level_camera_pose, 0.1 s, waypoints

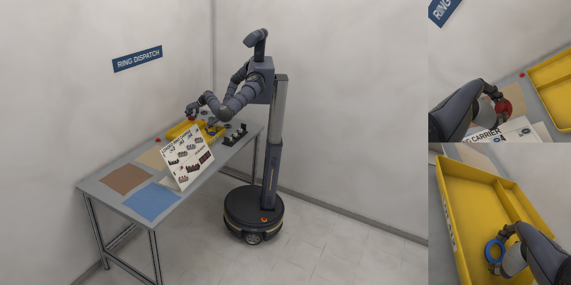R -23 1222 2210, 0 100 0, -100 0 -8, 50, tips 15 11 124, 24 76 125, 6 76 125, -10 43 56, -22 42 51. L -157 919 1890, -13 99 5, 93 14 -35, 20, tips 15 -28 124, 24 -62 126, 6 -65 126, -10 -43 56, -22 -42 51. Base. Camera 1246, 0 51 86, 100 0 0
R494805802500600500400500492050t500500500i500500500m500500500r500500500l500500500 L461730723487599505593514465020t500500500i500500500m500500500r500500500l500500500 B500500500

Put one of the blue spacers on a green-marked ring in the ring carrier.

R494803802500600499400500492036t501521497i499490499m500490498l501499501 L461730723487599505592514464005t501488497i499506498m500505498r500501500
